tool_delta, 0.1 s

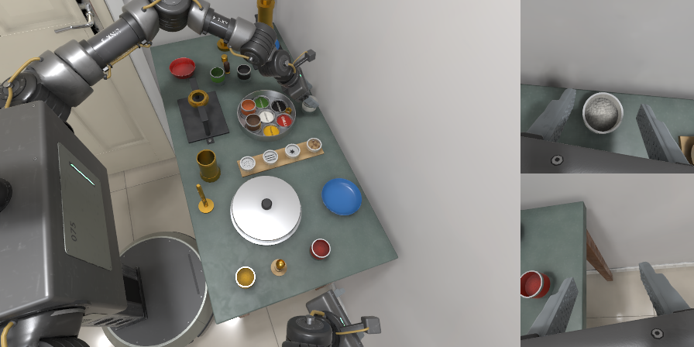R 207 701 28, 58 77 28, 44 0 -90, 70. L 187 763 683, 65 75 13, 20 0 -98, 70. Base. Camera 1697, 2 89 45, 100 -2 0

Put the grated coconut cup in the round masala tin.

R500500499 L499500501500500500500 B500500500
